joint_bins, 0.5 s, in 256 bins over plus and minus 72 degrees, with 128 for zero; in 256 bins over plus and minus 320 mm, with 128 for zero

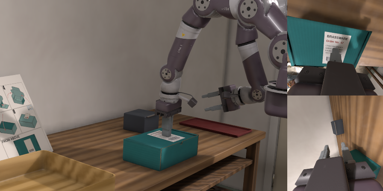R joints -22 37 54 110 25 -90 98, 448 -132 173, 94 -7 -33, -33 1 -95, 41. L joints -10 47 25 84 14 19 -8, 490 99 89, 7 -9 -99, -8 -99 9, 0. Torso joints 779. Base. Camera -266 1416 503, 54 -82 -18, -83 -55 5

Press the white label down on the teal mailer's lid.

128 128 128 128 128 128 128 110 127 116 137 141 137 119 120 0 128 128 128 128
